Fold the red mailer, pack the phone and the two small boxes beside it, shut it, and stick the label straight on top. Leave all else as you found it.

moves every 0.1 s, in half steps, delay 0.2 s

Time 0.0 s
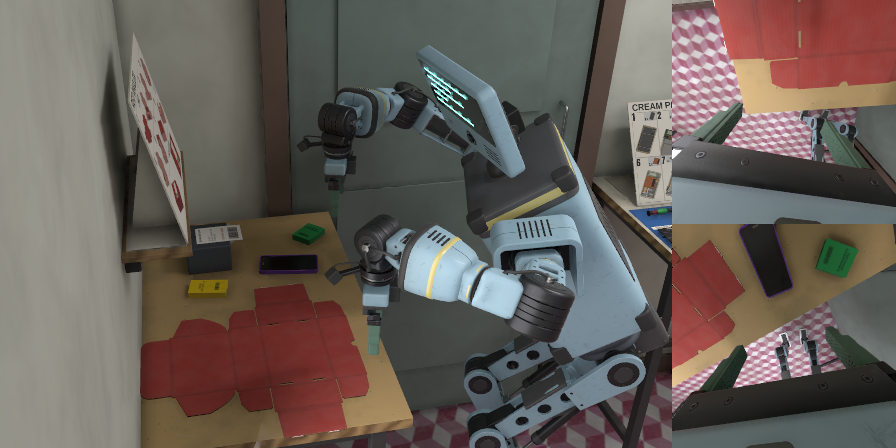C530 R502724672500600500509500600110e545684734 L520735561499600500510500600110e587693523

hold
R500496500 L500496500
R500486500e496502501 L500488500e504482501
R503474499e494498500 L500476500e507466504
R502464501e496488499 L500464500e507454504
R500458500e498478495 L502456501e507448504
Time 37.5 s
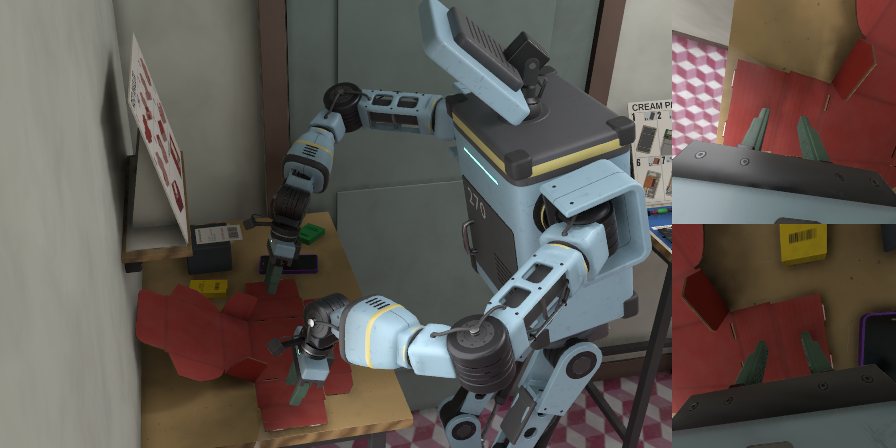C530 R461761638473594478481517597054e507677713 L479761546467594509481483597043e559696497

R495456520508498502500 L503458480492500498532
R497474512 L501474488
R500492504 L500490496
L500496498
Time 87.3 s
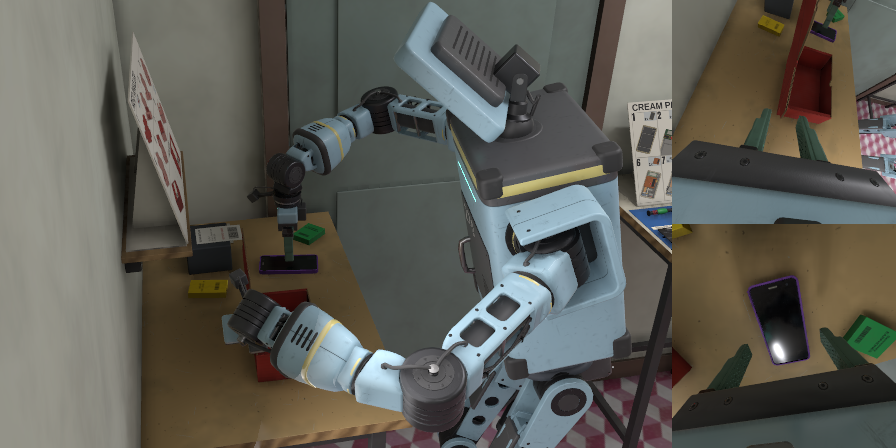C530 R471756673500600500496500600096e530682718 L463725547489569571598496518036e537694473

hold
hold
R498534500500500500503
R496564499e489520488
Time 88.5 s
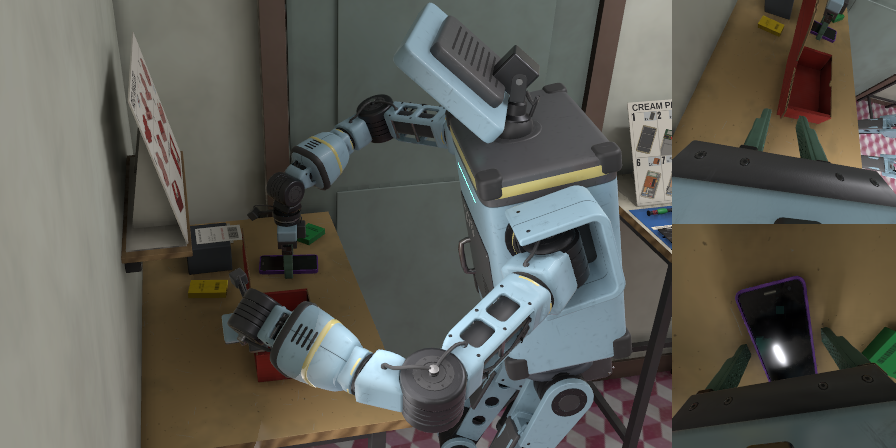C530 R470769672500600500496500600099e528686716 L463725547489569571598496518036e537694472

hold
R500500500500500500495
hold
R500500500500500500495
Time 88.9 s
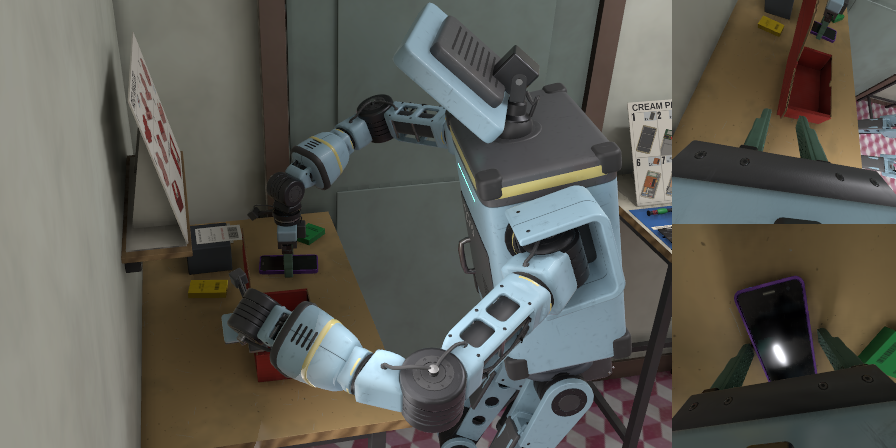C530 R470769673500600500496500600085e528686716 L463725547489569571598496518036e537694472

hold
R500500500500500500495
hold
R500500500500500500495
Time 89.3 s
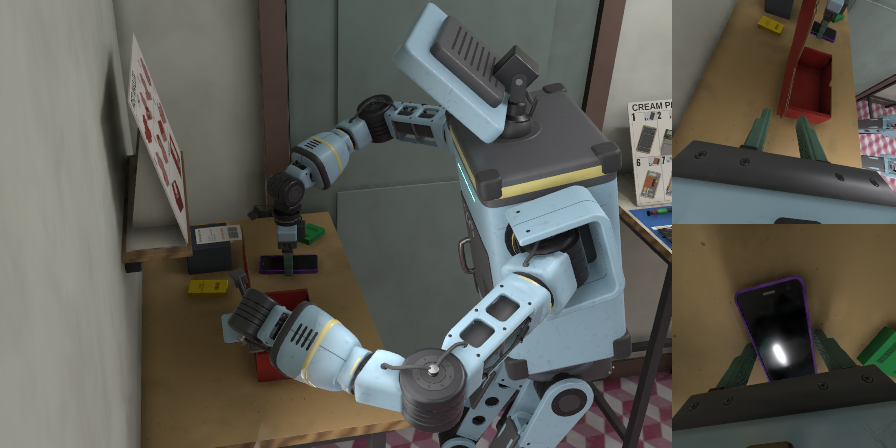C530 R470769672500600500496500600075e528686716 L463725547489569571598496518036e537694472

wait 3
R500460500
R500418498500498500500
R498386486500492500500
R500386469500482500500e496454501
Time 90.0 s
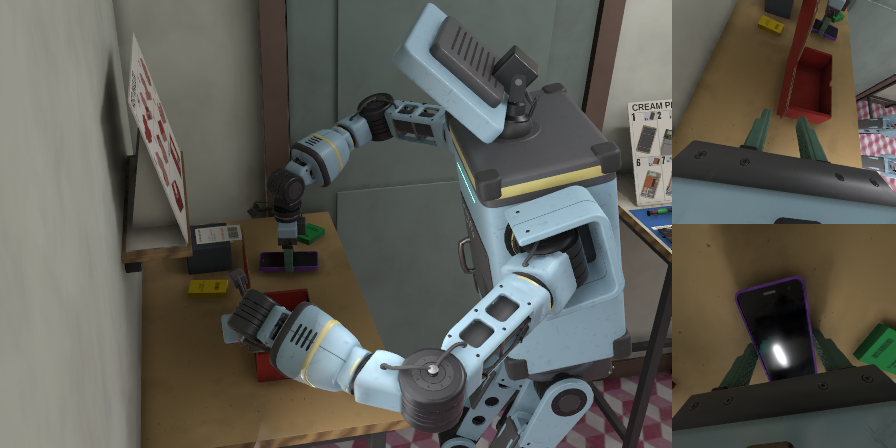C530 R471766673500600500496500600075e529686717 L463725547489569571598496518036e537694472

R501420432500458500500e474466478
R502460394500434500500e453482454
R504490377500422498500e443498438
R501492374498418499500e443500430
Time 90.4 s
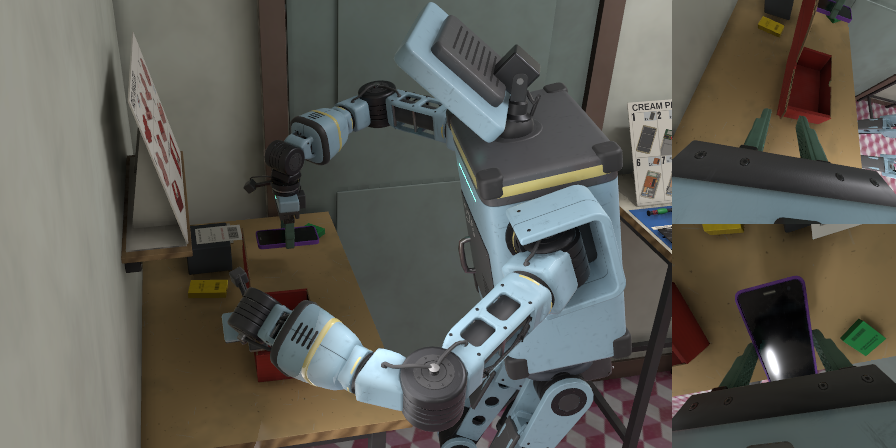C530 R471744662500600500473500596075e528677717 L463724547489569571598497518036e537693472

R503496373498420500500e443502422
R503496373500420500500e445502415
R503496373500420500500e450502408
R503496373498420500500e457500404
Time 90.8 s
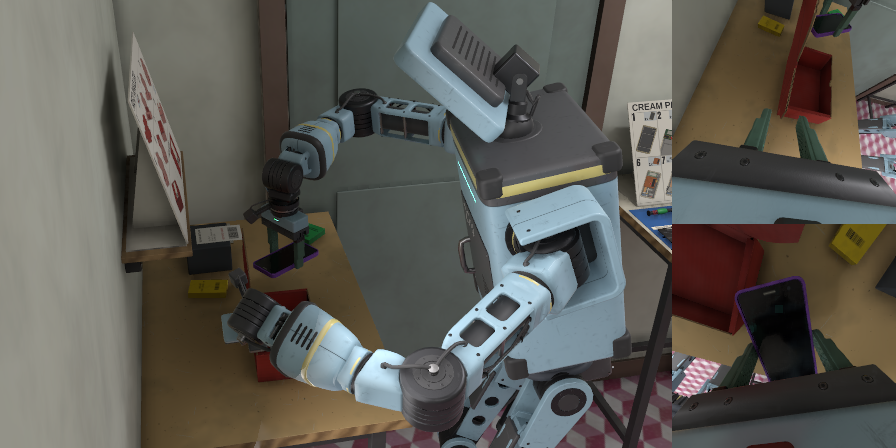C530 R472743635500600500424500564075e515677702 L463725547489569571598496518036e537693473

R503498375498420500500e462502400
R504502379500424500500e470504398
R504510396500440500500e479508408
R505516414498458500500e489510424
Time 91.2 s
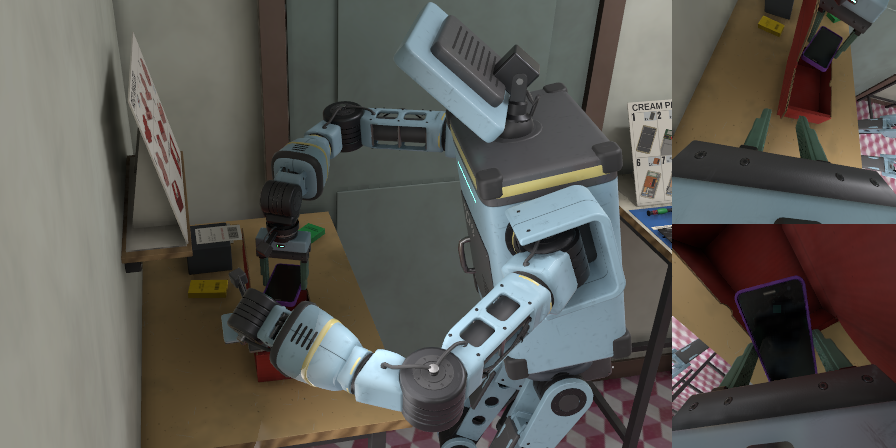C530 R473742608500600500401500510075e506677681 L463725547489569571598496518036e537693472

R504516450498476500500
R502506475500488500500
hold
hold
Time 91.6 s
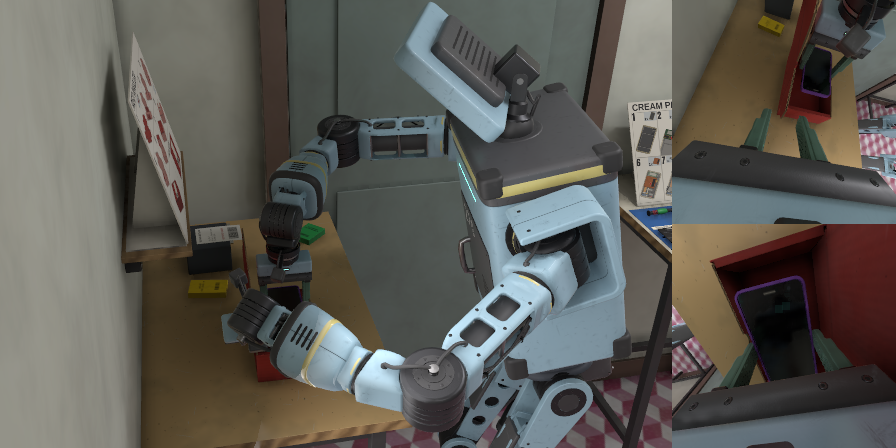C530 R474745593500600500401500483075e503679664 L463725547489569571598496518036e537693473

R498498500
hold
hold
hold
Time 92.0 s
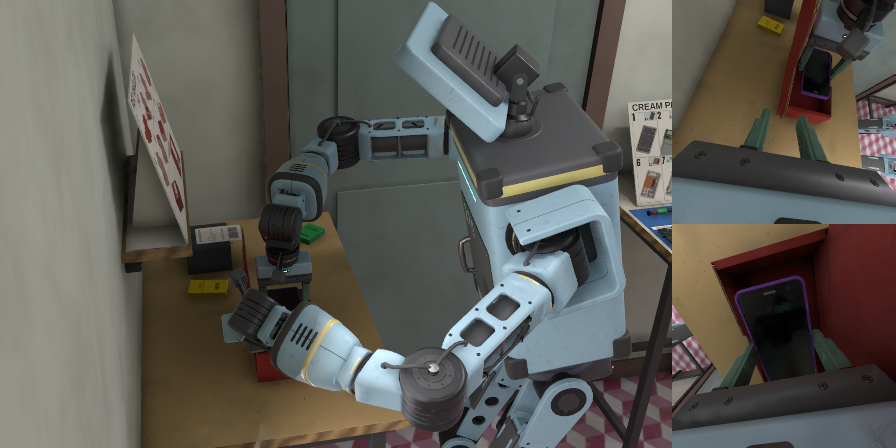C530 R474745592500600500402500482075e503679663 L463725547489569571598496518036e537693473

R500536500
R498572499500502500500
R498592499
R498580499
R500562500
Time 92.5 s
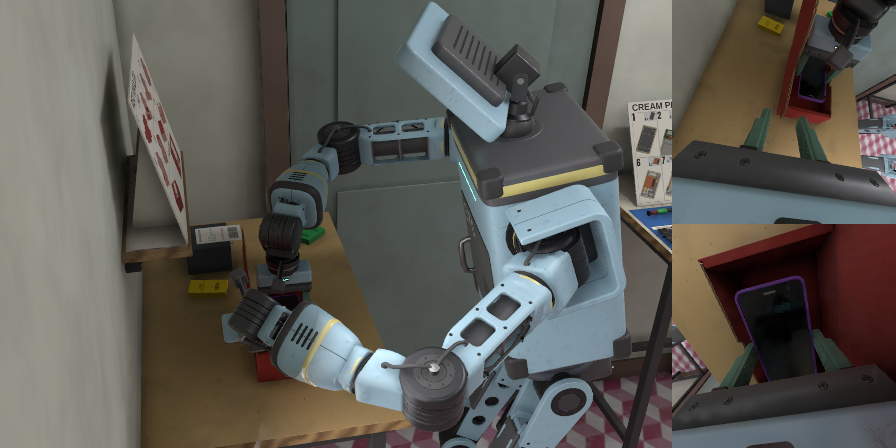C530 R474753592501600500402501482075e503684662 L463725547489569571598496518036e537693473

R500538500499500502510e503514495
R500518500499500502509
R500506502500500500500
hold
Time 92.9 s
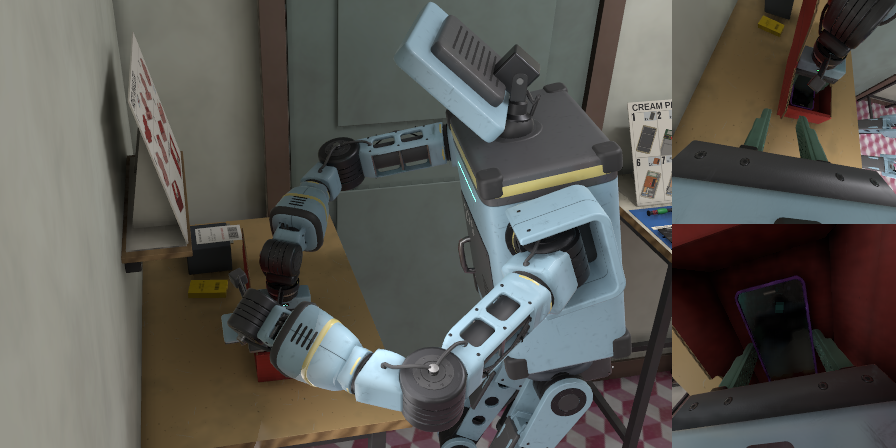C530 R474766592500600500401500483075e505691660 L463725547489569571598496518036e537693473

hold
hold
R500450498
R500402502500500500495
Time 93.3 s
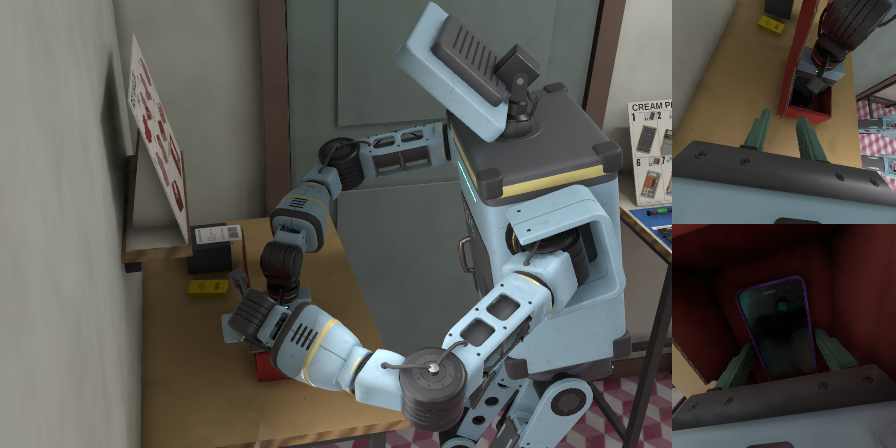C530 R474768592500600500401500483084e505691660 L463725547489569571598496518036e537693473

R503382522500502500500
R510396547500508500495e499440560
R498430583495532503494e511456592
R483466614491558506500e526478617
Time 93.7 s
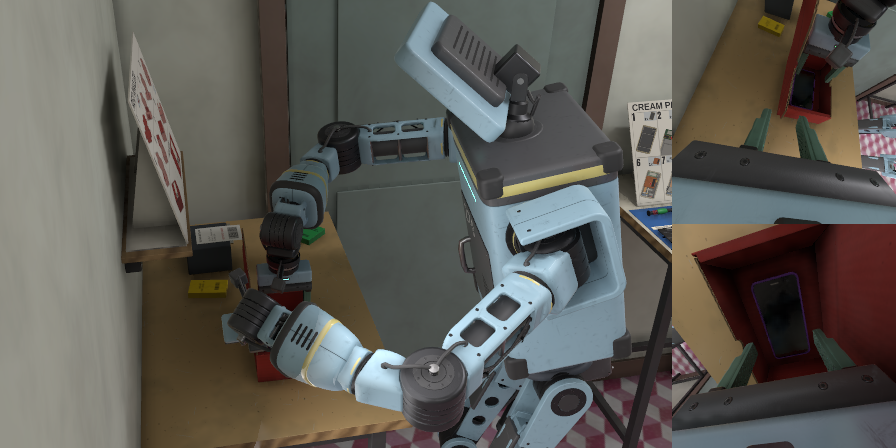C530 R474751593500600500401500483079e503683664 L463724547489569571598496518036e537693473

R473492631488574509500e540494626
R469500632486580512500e549502620
R469502630486584512500e554504608
R465502620488582509500e553504588
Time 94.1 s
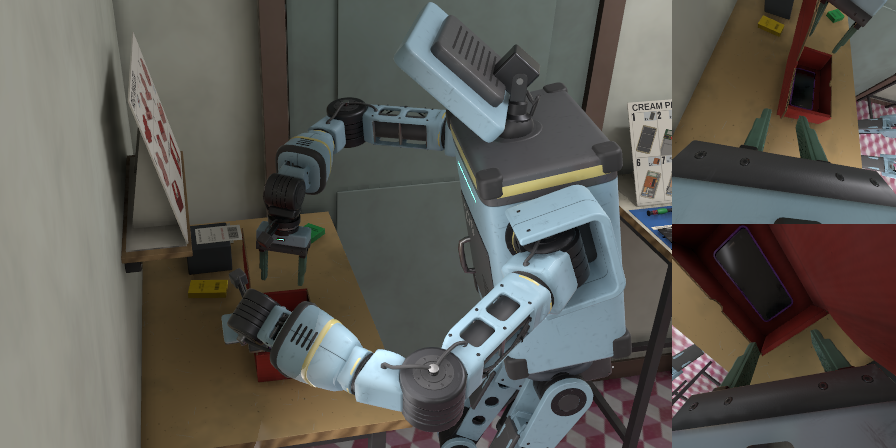C530 R471742615494600495402495520073e508677687 L463725547489569571598496518036e537694473

R441500591488582511500e533504549
R415500555488582511500e505506505
R393506517488580511500e474512461 L500504498
R375504495488576511500e458512430
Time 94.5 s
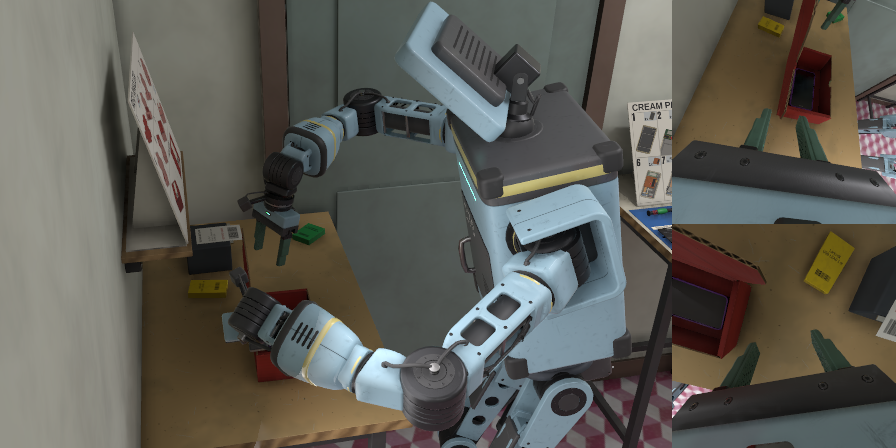C530 R459742641480598492438493578073e518678705 L463724547489569571598497518036e537693472

R376514500492554508500e456516423
R387524518497530505500
R414542518497522505500
R438550501498524507500
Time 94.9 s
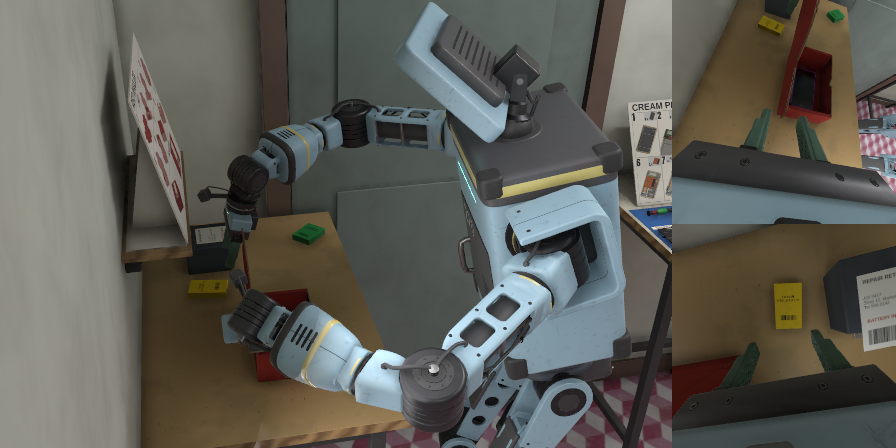C530 R434744643472596496481498598073e511680694 L463725547489569571598496518036e537693472

R463544493497520505500
R482526492499512502500
R493510498
R498504499
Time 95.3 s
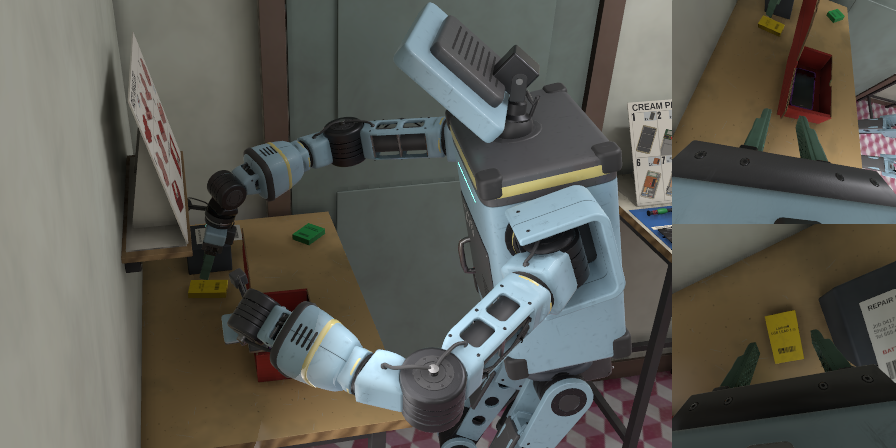C530 R423753644470595499496500600073e507687681 L463725547489569571598496518036e537694472

hold
hold
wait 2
R508532498
R512564497
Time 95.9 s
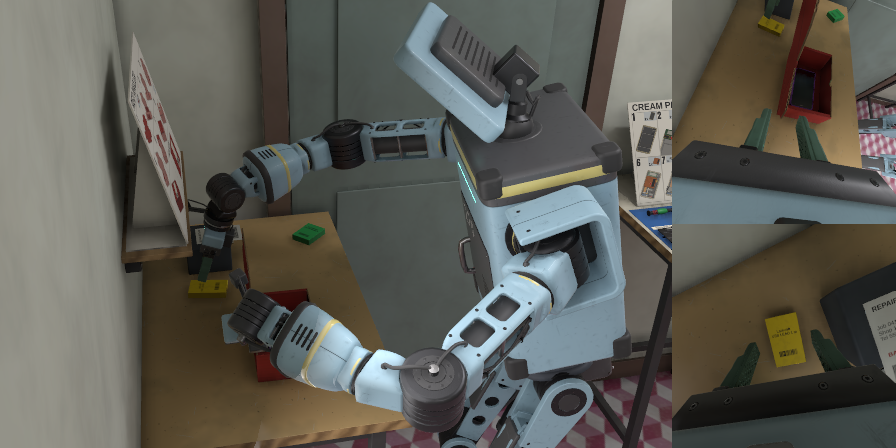C530 R422754644469595499497500600073e507688679 L463725547489569571598496518036e537694472

R510568499
R502544500
R500524500
hold
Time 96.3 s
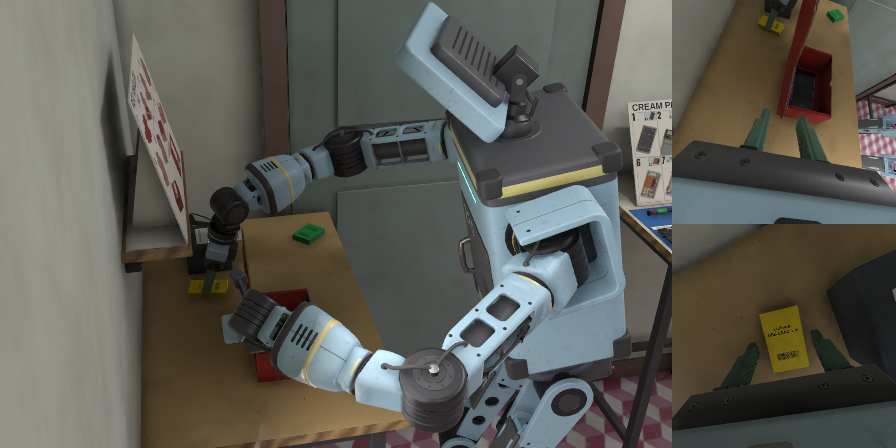C530 R424764643470595499497500600073e507693678 L463725547489569571598496518036e537694472

hold
R500500500500500500497
hold
R500500500500500500497
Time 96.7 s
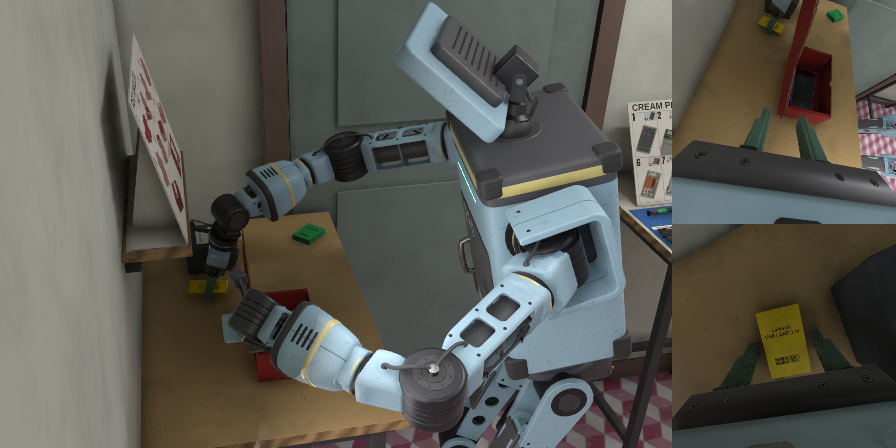C530 R424767643469595499497500600073e508695677 L463725547489569571598496518036e537694472

hold
R500498500500500500497
hold
R500500500500500500497
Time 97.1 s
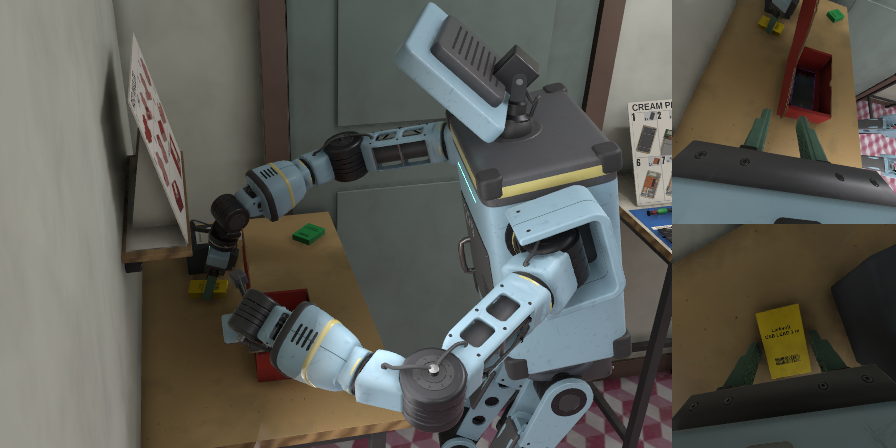C530 R424767643469595499497500600067e508695677 L463725547489569571598496518036e537694472

hold
R500500500500500500497
R500500500
R500500500500500500497
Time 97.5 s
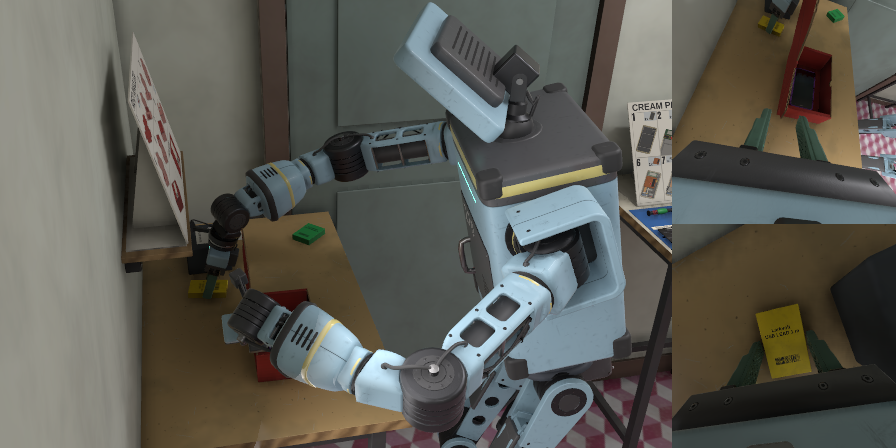C530 R424767643469595499497500600061e508694677 L463725547489569571598496518036e537694472

hold
R500500500500500500497
hold
hold
hold
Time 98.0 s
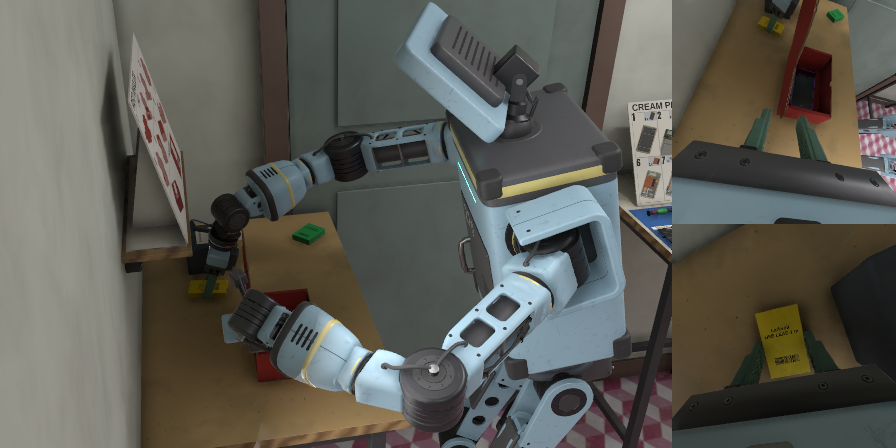C530 R424767643469595499497500600054e508694677 L463725547489569571598496518036e537694472

R499462513e499472519
R501422520
R517396510
R547406490
R573426479
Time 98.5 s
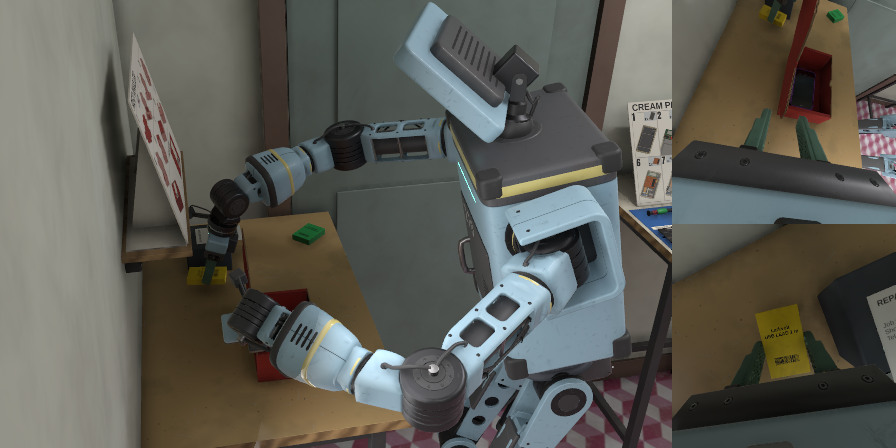C530 R424756646469595499497500600054e508689681 L463724547489569571598497518036e537693472

R594454474500498500500e527468565
R613480484500494498500e535478572
R624492502500494498500e546488577
R619500488500494498500e537498555
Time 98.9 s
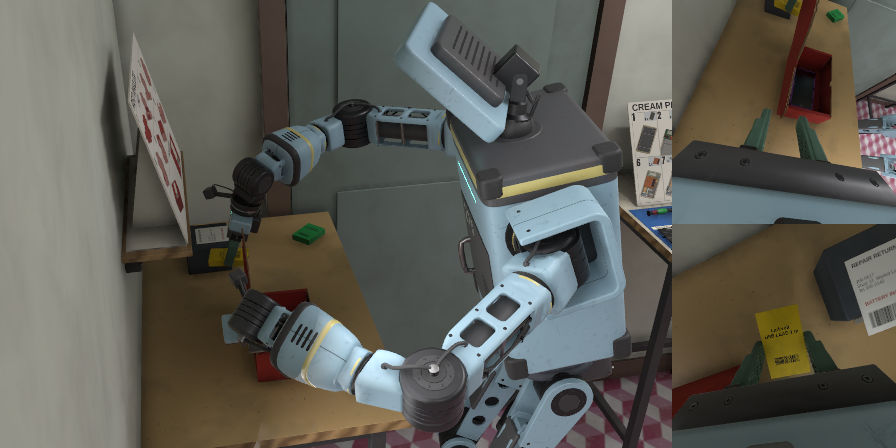C530 R441742641469595499496500600054e512681695 L463725547489569571598496518036e537694472

R601498450500492500500e512498515
R574504409500492498500e478504470
R544500381500494498500e456506433
R529500369500496500500e448508408
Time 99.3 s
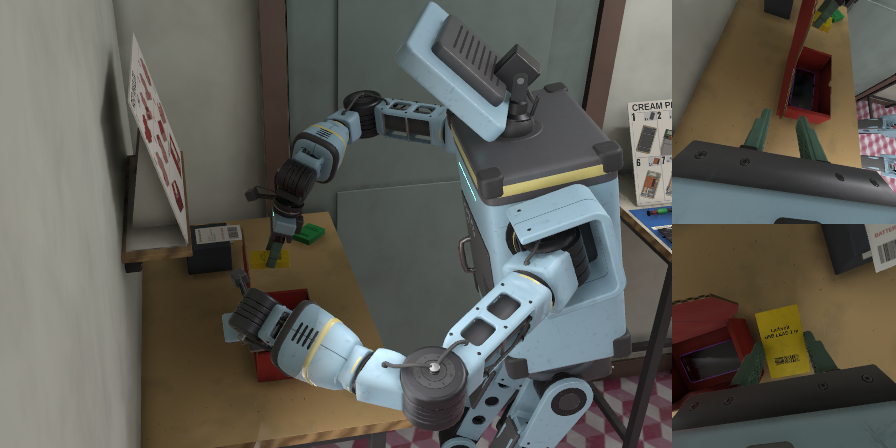C530 R464742636469595497490500600054e518679705 L463725547489569571598496518036e537693473

R526498367500494500500e451506397
R528502367500494500500e458508391
R525502370500494500500e468508389
R519508382e477510394
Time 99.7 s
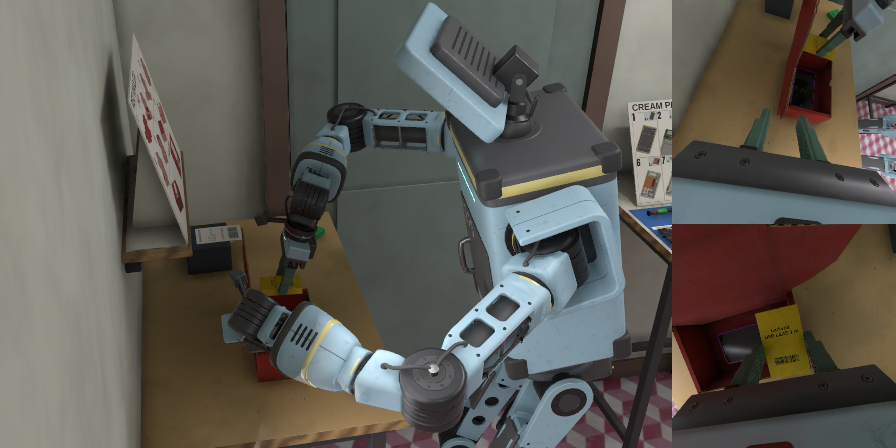C530 R471742611469595496487500599054e509681688 L463725547489569571598496518036e537694472

R513520404500496500500e486516411
R507520436e493514440
R502510467
hold
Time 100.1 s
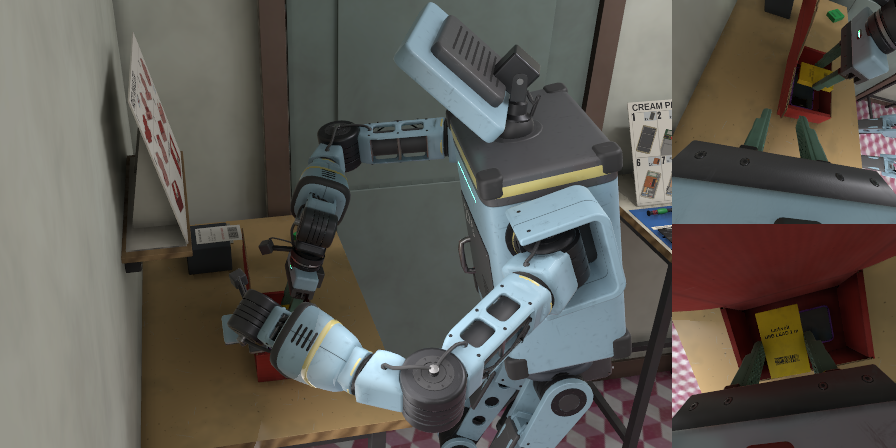C530 R476745585470595495483500599054e503683665 L463725547489569571598496518036e537694472

R500502498
hold
hold
R500530500500498500500
R498560500
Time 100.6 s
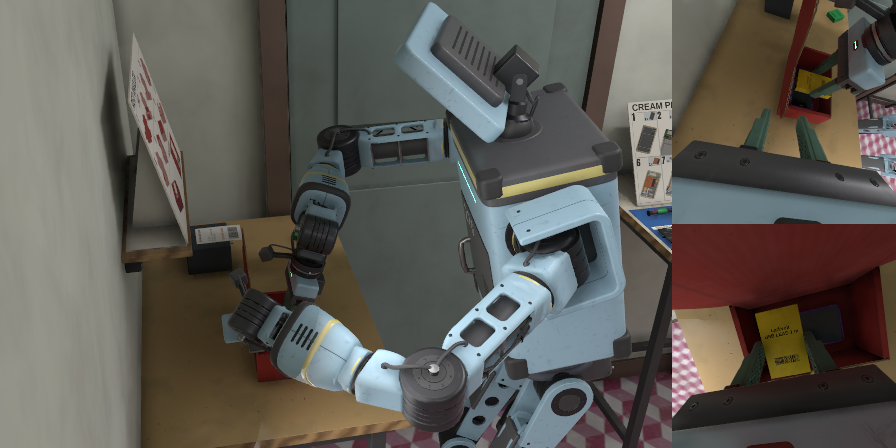C530 R476745582470595495483500599054e503684661 L463725547489569571598496518036e537694472

R498572500
R498562500
R500548500
R500532500500500500509
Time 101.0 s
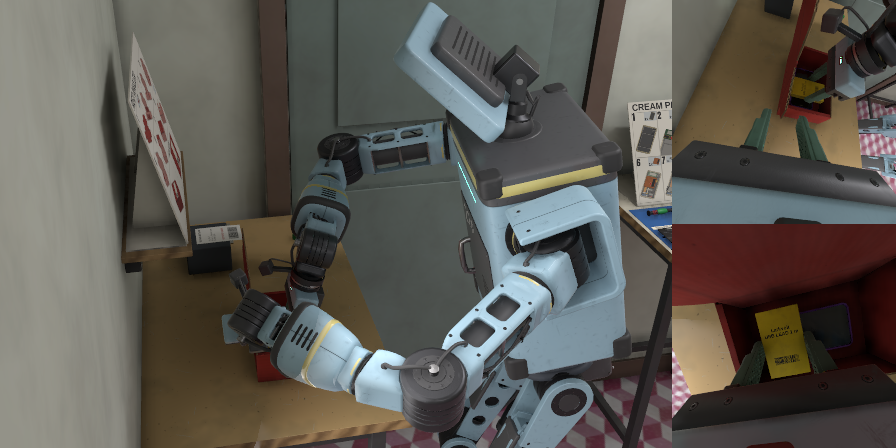C530 R475756582470595495483500598054e504690660 L463725547489569571598496518036e537694472

R500516500e501502498
R500506500
hold
hold
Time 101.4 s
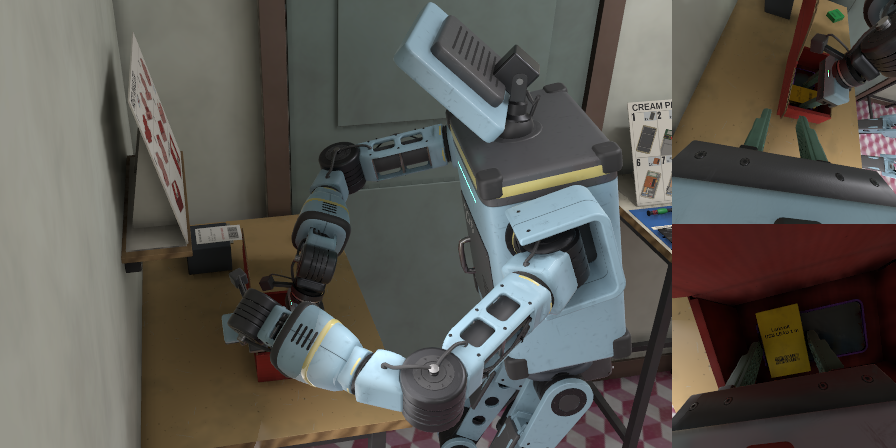C530 R475763582470595495482500598063e505694659 L463725547489569571598496518036e537694472

hold
hold
R500452502
R500408508500500500511
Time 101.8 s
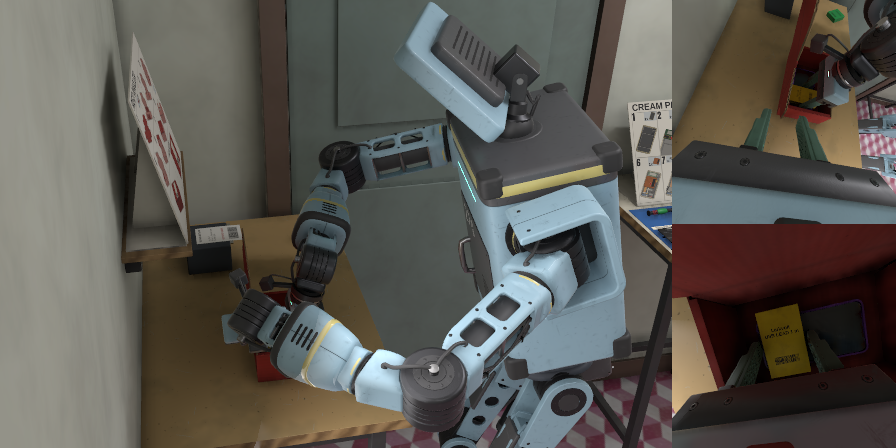C530 R475763582470595495482500598063e505693659 L463725547489569571598496518036e537694472

R505396536500498500500e493440547
R515416568501494498500e501446576
R513446602503486495500e514462604
R511480623504478491500e526480619
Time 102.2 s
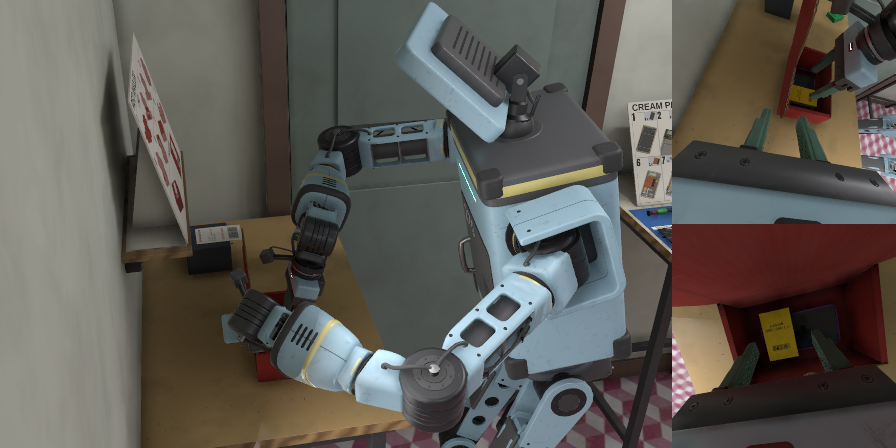C530 R476746587470595495481500598074e504686664 L463725547489569571598496518036e537693472

R509500632506474490500e539488622
R509504632506474490500e548488616
R508500628506474490500
R508504628505474488500
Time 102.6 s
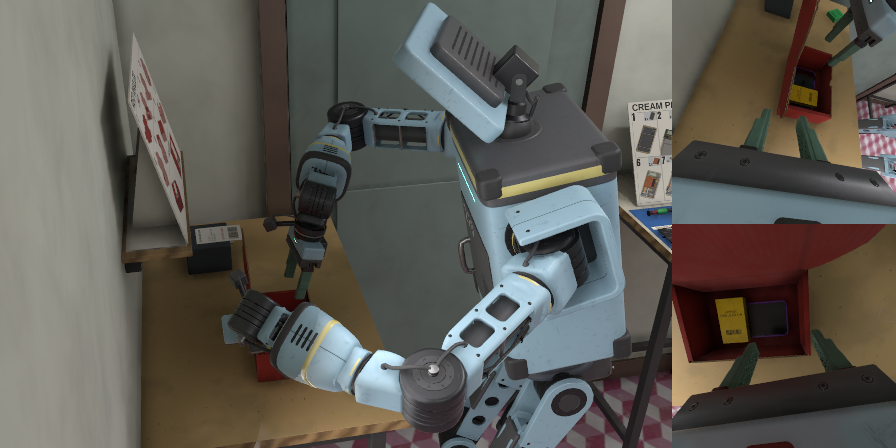C530 R478742613476597493466498594074e509680688 L463725547489569571598496518036e537694472

R508502630506474490500
R508500630506474490500
R508500628508474490500e567486570
R506502629508474490500e567486561
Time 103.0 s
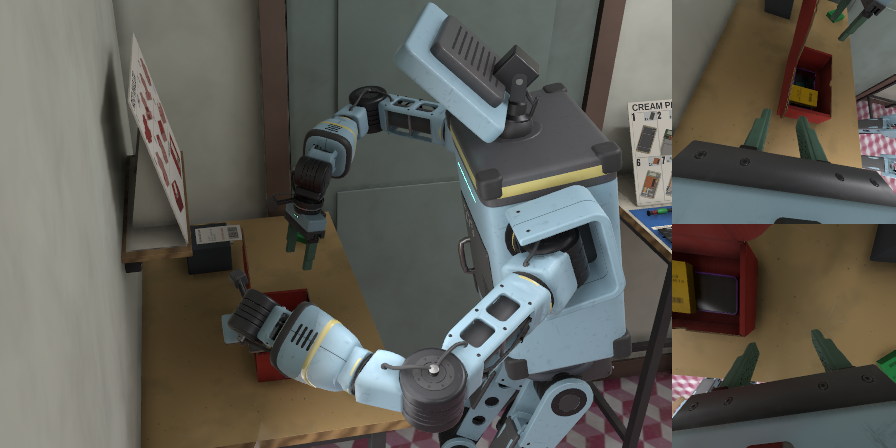C530 R479742641483598493448497585074e522678710 L463725547489569571598496518036e537694472

R506502629506474490500e567490553
R508502630506474490500e565494545
R508504628506474490500e559496537
R507510626506476490500e553500530
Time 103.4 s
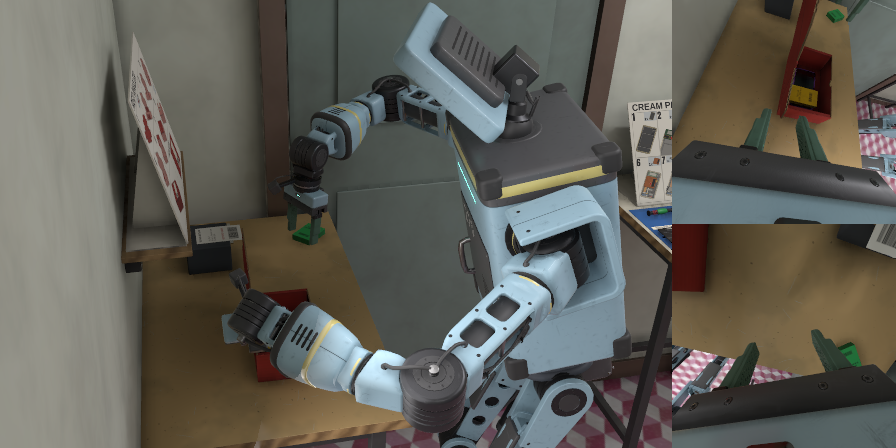C530 R480742668491600495433497574074e537676724 L463725547489569571598496518036e537694472

R507524616504478493500e543504524
R508538603505482495500e535506518
R507548591503486495500
R504542581503490497500
